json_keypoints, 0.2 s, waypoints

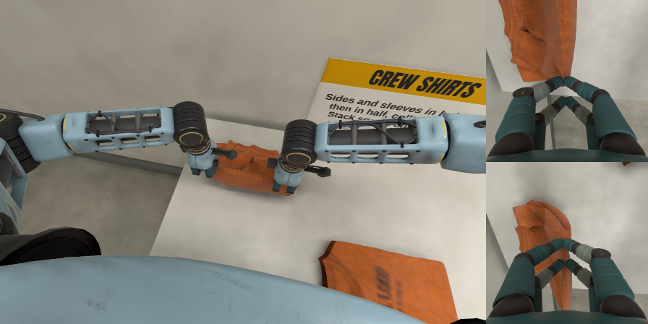R 396 -43 1017, 9 0 -100, -100 1 -9, 0, tips 19 -13 130, 19 1 130, -19 5 131, -19 -12 130. L 398 174 1017, 10 0 -100, -100 0 -10, 0, tips 19 2 130, 19 -13 130, -19 -7 132, -19 4 132. Base. Head 12 60. Camera 120 14 1584, 48 10 -87, 20 -98 0
{"right": {"points": [384.6, -43.5, 1136.2, 405.9, -43.2, 1017.7, 385.9, -43.0, 1015.8], "thumb": [18.5, -12.5, 130.0], "index": [18.6, 0.9, 129.8], "middle": [-18.6, 4.9, 130.5], "ring": [-18.6, -11.5, 130.4]}, "left": {"points": [385.8, 174.9, 1136.3, 387.8, 174.5, 1015.9, 407.7, 174.4, 1017.9], "thumb": [18.5, 2.3, 130.4], "index": [18.6, -12.5, 130.5], "middle": [-18.6, -6.6, 132.2], "ring": [-18.6, 3.7, 132.0]}, "base": [0.0, 0.0, 0.000], "head": [0.202, 1.051]}

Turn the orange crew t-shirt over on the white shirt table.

{"right": {"points": [394.1, -43.2, 1186.8, 414.3, -43.1, 1068.1, 394.3, -43.0, 1066.4], "thumb": [18.6, -1.8, 125.8], "index": [18.6, -15.8, 119.8], "middle": [-18.6, -13.4, 120.2], "ring": [-18.6, 7.1, 121.5]}, "left": {"points": [395.8, 174.5, 1186.8, 396.1, 174.6, 1066.4, 416.0, 174.5, 1068.1], "thumb": [18.6, -9.7, 123.9], "index": [18.6, 6.2, 121.8], "middle": [-18.6, 16.5, 119.4], "ring": [-18.6, -18.5, 118.9]}, "base": [-0.1, 0.0, 0.000], "head": [0.201, 1.051]}
